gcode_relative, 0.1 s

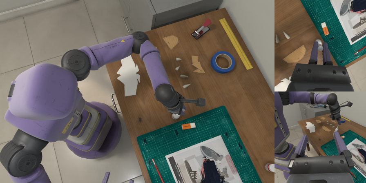R 348 -100 271, -16 98 -7, 97 17 19, 68. L 462 218 153, 54 8 -84, 14 -99 0, 11. Camera 352 0 944, -11 26 -96, 90 43 2

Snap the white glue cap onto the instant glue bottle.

T2 G91 G1 X-0.1 Y0.0 Z-6.4 A0.0 B0.0 C0.0 S1.0
